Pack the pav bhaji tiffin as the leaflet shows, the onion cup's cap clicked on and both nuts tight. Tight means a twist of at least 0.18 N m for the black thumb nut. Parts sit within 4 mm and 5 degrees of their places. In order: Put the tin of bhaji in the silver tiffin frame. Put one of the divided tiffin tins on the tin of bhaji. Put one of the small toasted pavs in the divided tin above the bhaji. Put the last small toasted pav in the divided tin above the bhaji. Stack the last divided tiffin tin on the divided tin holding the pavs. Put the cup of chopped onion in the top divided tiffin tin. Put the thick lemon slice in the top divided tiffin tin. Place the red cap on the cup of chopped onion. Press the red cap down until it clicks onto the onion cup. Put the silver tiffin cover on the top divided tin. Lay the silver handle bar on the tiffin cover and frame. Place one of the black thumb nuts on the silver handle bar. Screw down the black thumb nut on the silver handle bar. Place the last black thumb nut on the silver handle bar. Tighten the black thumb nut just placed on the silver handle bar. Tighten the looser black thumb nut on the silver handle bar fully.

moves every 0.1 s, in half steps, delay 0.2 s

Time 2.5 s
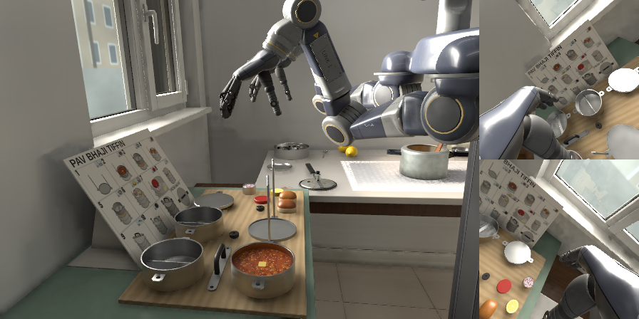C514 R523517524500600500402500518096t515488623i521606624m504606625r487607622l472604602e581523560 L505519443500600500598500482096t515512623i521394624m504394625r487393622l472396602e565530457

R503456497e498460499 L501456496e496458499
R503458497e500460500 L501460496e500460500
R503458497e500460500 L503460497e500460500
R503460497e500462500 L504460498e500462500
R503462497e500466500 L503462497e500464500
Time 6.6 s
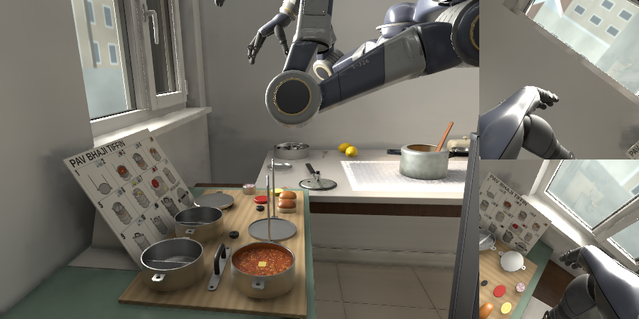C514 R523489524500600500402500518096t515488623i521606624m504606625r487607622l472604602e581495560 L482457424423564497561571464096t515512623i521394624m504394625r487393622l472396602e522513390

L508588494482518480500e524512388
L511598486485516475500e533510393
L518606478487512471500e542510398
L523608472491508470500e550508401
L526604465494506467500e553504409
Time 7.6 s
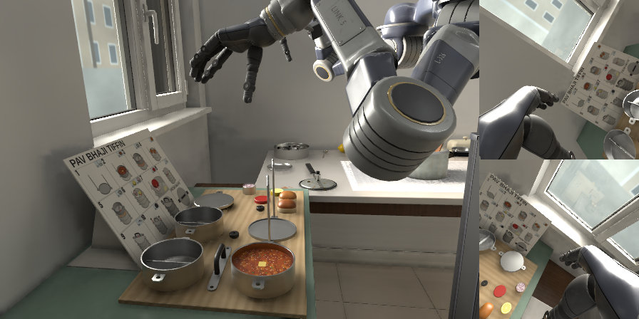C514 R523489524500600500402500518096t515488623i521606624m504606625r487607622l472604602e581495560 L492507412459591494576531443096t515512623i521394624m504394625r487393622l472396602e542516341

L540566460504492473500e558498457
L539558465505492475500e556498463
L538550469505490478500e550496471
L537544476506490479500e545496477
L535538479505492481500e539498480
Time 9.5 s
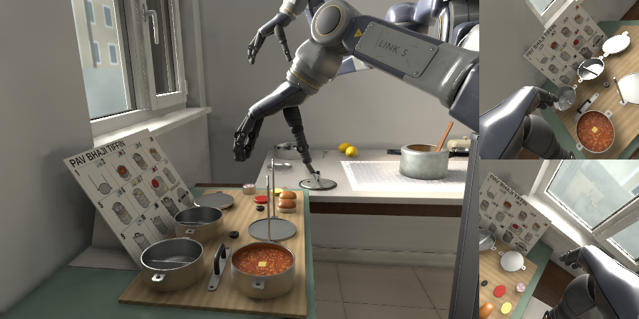C514 R523489524500600500402500518096t515488623i521606624m504606625r487607622l472604602e581495560 L513536397500600500590500457096t515512623i521394624m504394625r487393622l472396602e572516322

Li500499500
Lt500505498i500493497m500497498r500499500
Lt500513493i500485492m500489494r500493496l500497498
Lt500519488i500480487m500483489r500487492l499491494
Lt500519487i500482486m500483488r500484489l498483486
Lt499512489i500489490r500484488l498483484
Lt500506494i500494494m500492493r500490492
Lr500494494l499495493
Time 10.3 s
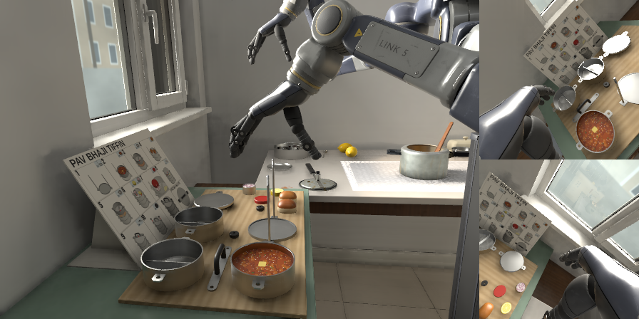C514 R523489524500600500402500518096t515488623i521606624m504606625r487607622l472604602e581495560 L513536397500600500590500457096t515533610i521374611m504376613r487378612l471383593e572516322

Lt500500499r500497497
L497500503500498500500i500500499
L488500511500494500500
L479514516500488500500l500499500
L472542521500482500500
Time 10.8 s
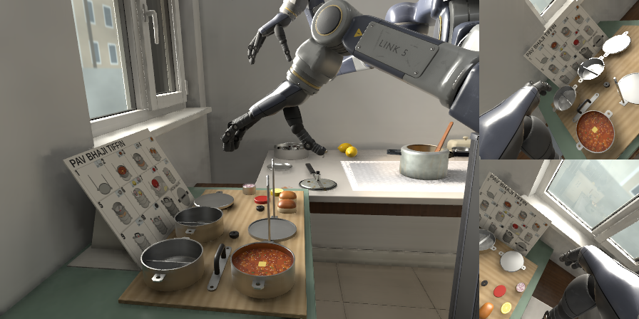C514 R523489524500600500402500518096t515488623i521606624m504606625r487607622l472604602e581495560 L513536397500600500591500458096t515536606i521370607m504370608r487369604l469376583e571516322

L475570518500480500500
L488590511500484500500e512544517
L500598503500488500500e534548512
L504600498502490501500e543552514
L504600498502490501500e542550518
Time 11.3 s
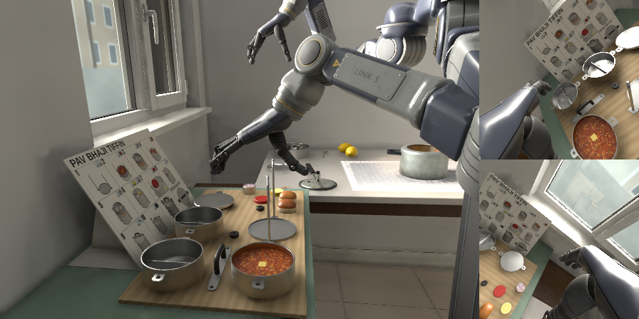C514 R523489524500600500402500518096t515488623i521606624m504606625r487607622l472604602e581495560 L506553402501600500596499472096t515536606i521370607m504370608r487369604l469375583e569525328

L503598500499488502500e536544519
L502586501499490502500
L503560500500494500500
L501534498500496500500
L501514498
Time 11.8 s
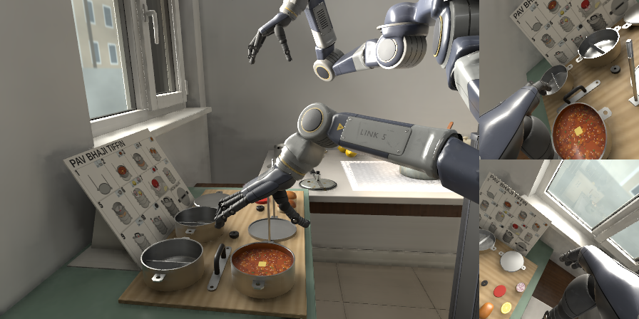C514 R523489524500600500402500518096t515488623i521606624m504606625r487607622l472604602e581495560 L507578402500600500598500481096t515536606i521370607m504370608r487369604l469375583e578535332

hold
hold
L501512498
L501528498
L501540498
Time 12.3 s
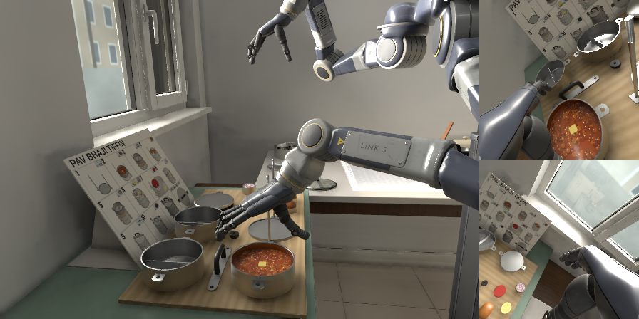C514 R523489524500600500402500518096t515488623i521606624m504606625r487607622l472604602e581495560 L507581402500600500598500483096t515536606i521370607m504370608r487369604l469375583e579536333

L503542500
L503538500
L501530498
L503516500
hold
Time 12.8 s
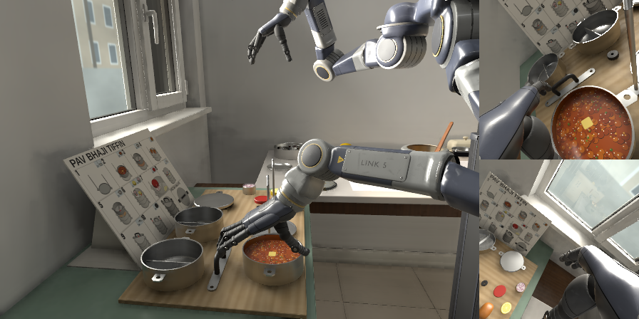C514 R523489524500600500402500518096t515488623i521606624m504606625r487607622l472604602e581495560 L507591401500600500598500483096t515536606i521370607m504370608r487369604l469375583e582539335

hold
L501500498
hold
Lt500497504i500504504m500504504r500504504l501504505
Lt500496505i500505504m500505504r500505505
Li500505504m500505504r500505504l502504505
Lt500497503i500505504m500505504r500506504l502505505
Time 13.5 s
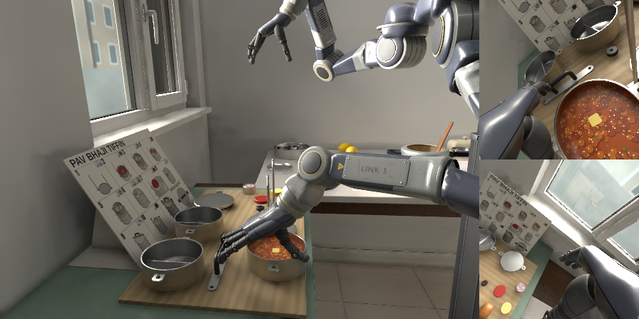C514 R523489524500600500402500518096t515488623i521606624m504606625r487607622l472604602e581495560 L507594401500600500598500483096t515534609i521374610m504373611r487372607l470378587e582539335

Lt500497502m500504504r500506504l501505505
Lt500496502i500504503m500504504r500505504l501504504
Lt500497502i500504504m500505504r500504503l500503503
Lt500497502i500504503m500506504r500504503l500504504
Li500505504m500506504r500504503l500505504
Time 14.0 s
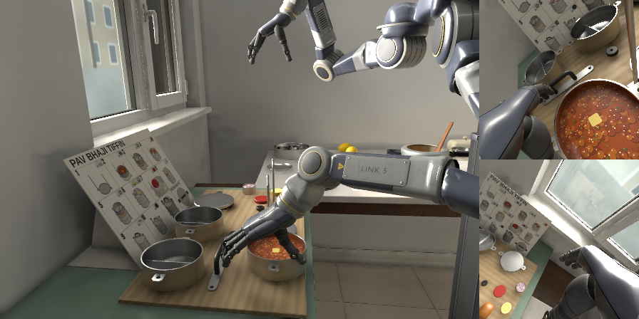C514 R523489524500600500402500518096t515488623i521606624m504606625r487607622l472604602e581495560 L507594401500600500598500483096t515529613i521380615m504380617r487380613l472384593e582539335

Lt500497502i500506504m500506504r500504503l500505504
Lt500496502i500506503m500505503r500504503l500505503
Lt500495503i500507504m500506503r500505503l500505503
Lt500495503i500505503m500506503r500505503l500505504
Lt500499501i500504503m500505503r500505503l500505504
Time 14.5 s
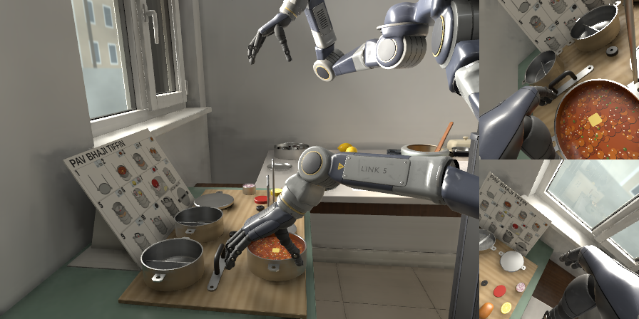C514 R523489524500600500402500518096t515488623i521606624m504606625r487607622l472604602e581495560 L507594401500600500598500483096t515523617i521388621m504389623r488387618l472392599e582539335

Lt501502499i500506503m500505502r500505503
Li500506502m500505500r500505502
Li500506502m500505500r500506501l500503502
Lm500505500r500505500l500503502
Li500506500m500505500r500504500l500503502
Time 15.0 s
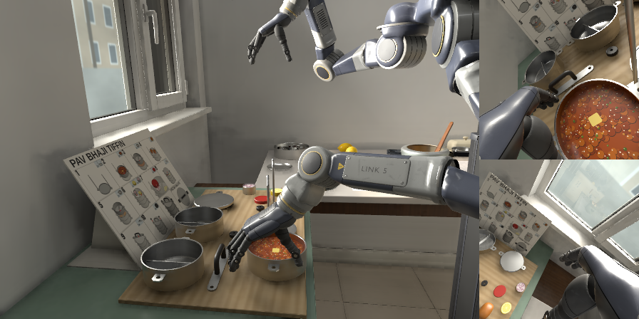C514 R523489524500600500402500518096t515488623i521606624m504606625r487607622l472604602e581495560 L507594401500600500598500482096t515524617i521397625m504397625r488395622l472398603e582539335

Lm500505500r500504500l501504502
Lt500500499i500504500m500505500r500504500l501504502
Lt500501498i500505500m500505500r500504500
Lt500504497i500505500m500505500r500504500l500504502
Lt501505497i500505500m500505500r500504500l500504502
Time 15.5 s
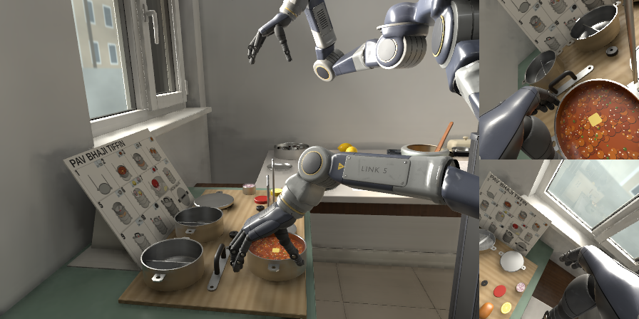C514 R523489524500600500402500518096t515488623i521606624m504606625r487607622l472604602e581495560 L507594401500600500598500483096t514526615i521405625m504405625r488402622l473404606e582539335

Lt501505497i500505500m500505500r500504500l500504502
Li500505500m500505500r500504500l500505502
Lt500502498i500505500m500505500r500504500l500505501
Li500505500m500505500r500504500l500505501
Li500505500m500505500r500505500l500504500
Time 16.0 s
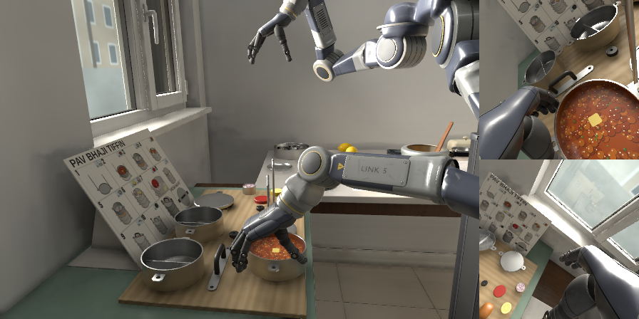C514 R523489524500600500402500518096t515488623i521606624m504606625r487607622l472604602e581495560 L507594401500600500598500483096t515532611i521413625m504412625r488408622l472410609e582539335

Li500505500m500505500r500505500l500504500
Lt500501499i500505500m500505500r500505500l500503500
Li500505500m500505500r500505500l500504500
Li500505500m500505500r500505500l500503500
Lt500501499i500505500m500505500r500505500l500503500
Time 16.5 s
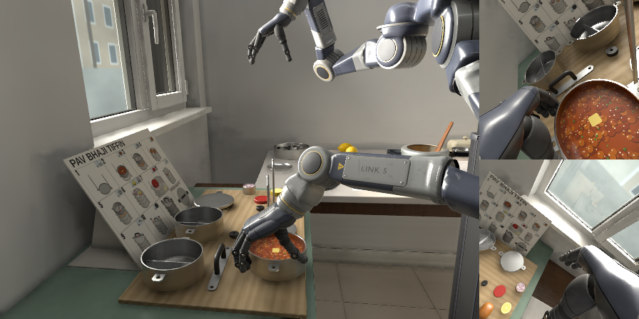C514 R523489524500600500402500518096t515488623i521606624m504606625r487607622l472604602e581495560 L507594401500600500598500483096t515533610i521420625m504420625r488415622l473417610e582539335

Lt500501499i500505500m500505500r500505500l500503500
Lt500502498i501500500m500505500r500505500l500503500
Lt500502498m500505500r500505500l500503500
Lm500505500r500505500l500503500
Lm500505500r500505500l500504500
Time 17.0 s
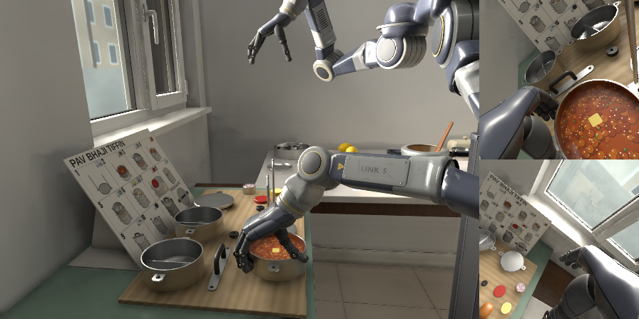C514 R523489524500600500402500518096t515488623i521606624m504606625r487607622l472604602e581495560 L507594401500600500598500483094t515535607i521424626m504429625r488424622l472423610e582539335

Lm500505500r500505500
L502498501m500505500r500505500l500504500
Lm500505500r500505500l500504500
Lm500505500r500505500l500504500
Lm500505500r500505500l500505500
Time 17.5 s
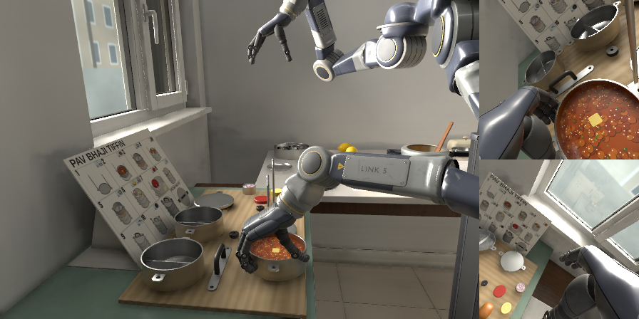C514 R523489524500600500402500518096t515488623i521606624m504606625r487607622l472604602e581495560 L507594401500600500598500483091t515536606i521423625m504437625r488432622l472429610e582539335

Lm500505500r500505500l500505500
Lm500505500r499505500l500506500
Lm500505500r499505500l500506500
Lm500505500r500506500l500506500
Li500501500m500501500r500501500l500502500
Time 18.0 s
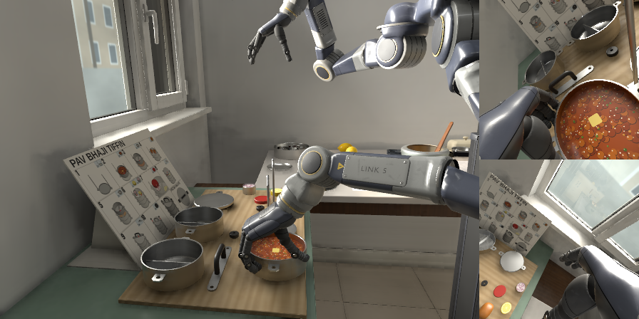C514 R523489524500600500402500518096t515488623i521606624m504606625r487607622l472604602e581495560 L507594401500600500598500483087t515536606i521423625m504445626r487440622l472437610e582539335

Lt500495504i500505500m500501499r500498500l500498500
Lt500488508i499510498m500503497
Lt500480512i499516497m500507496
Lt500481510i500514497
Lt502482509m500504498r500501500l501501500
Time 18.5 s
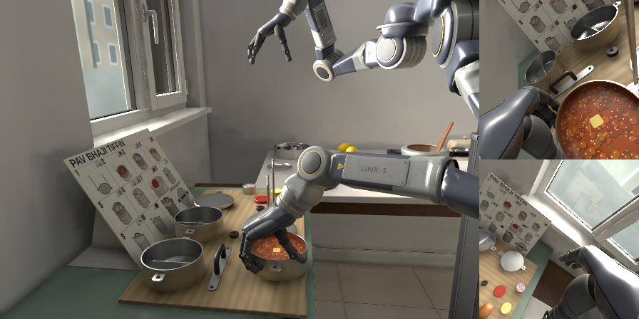C514 R523489524500600500402500518096t515488623i521606624m504606625r487607622l472604602e581495560 L507593401500600500598500483073t514528612i520430625m504449623r487440622l472437610e582539335

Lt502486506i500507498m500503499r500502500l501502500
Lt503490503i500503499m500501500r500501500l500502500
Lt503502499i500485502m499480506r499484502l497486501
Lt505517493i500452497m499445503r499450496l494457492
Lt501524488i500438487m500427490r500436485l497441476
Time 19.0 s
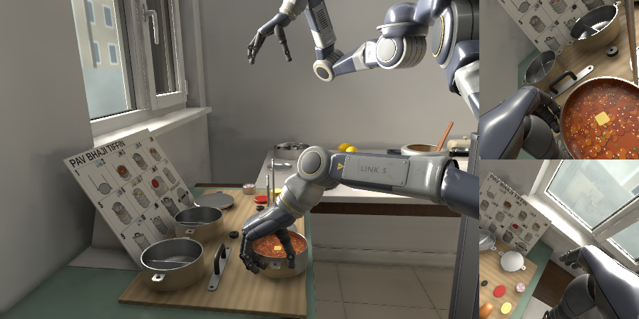C514 R523489524500600500402500518096t515488623i521606624m504606625r487607622l472604602e581495560 L507594401500600500598500482051t515509623i521437623m504450623r487437623l472436610e582539335

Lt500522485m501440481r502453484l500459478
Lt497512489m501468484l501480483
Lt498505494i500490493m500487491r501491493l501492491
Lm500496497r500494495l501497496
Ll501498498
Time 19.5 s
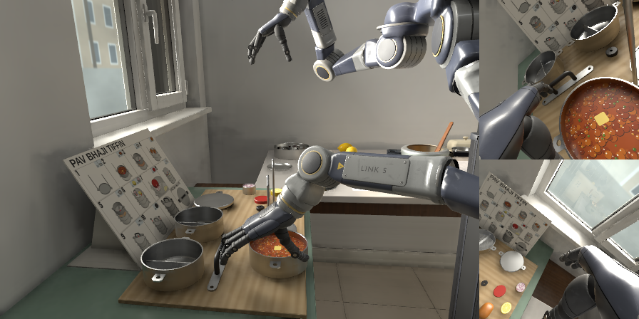C514 R523489524500600500402500518096t515488623i521606624m504606625r487607622l472604602e581495560 L507593402500600500598500483096t516536607i521374610m504371609r488373608l468377586e582539335

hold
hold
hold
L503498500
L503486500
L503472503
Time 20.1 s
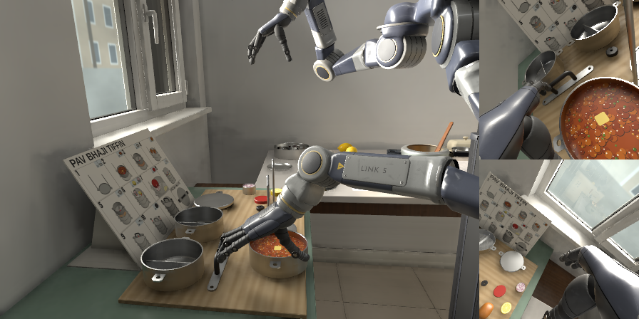C514 R523489524500600500402500518096t515488623i521606624m504606625r487607622l472604602e581495560 L507593402500600500598500483096t515536606i521370607m504370608r488369604l469375584e582539335

L513452516
L525442533
L535458555500498500500e477518522
L541482564e477528535
L535494552500498500500e483526533
